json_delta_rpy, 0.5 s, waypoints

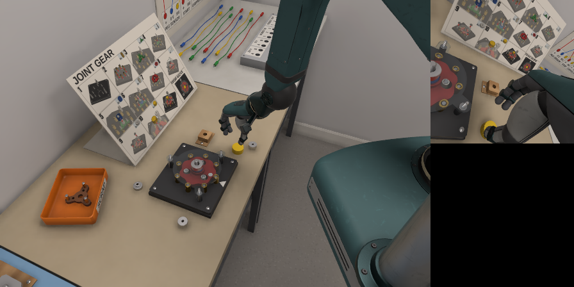R 455 250 101, 0 0 -100, 86 51 0, 39, tips 15 20 124, 24 74 125, 7 74 125. Base. Camera -177 401 733, 69 -11 -72, -15 -99 1

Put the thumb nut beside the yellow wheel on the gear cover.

{"arm": {"position": {"x": 38.1, "y": -64.9, "z": -52.9}, "rotation": {"roll": 0.0, "pitch": 0.2, "yaw": -9.0}, "thumb": {"thumb_x": 0.1, "thumb_y": -0.3, "thumb_z": 0.0}, "index": {"index_x": 0.0, "index_y": 0.2, "index_z": 0.0}, "middle": {"middle_x": 0.0, "middle_y": -0.8, "middle_z": -0.1}}}
